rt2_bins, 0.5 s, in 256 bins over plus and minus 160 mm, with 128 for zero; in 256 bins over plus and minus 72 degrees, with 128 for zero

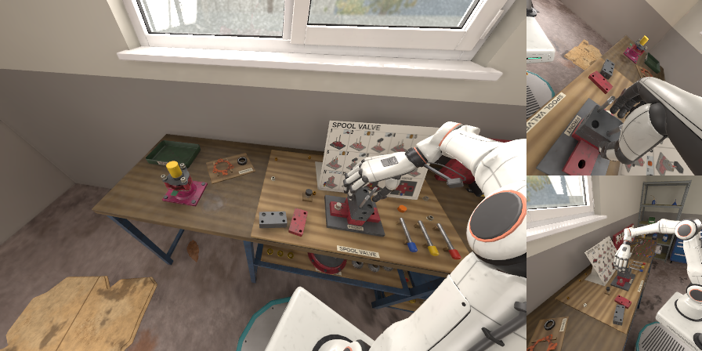R 552 121 148, -1 1 -100, -45 89 1, 67, tips 21 22 177, 29 110 178, 5 111 178, -18 111 172, -39 114 155. Base. Camera 7 203 687, 56 40 -73, 58 -82 0

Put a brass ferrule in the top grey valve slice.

0 166 163 157 128 128 128 128 128 128 128 128 128 128 128 128 128 128 128 128 128 128 128 128 128 128
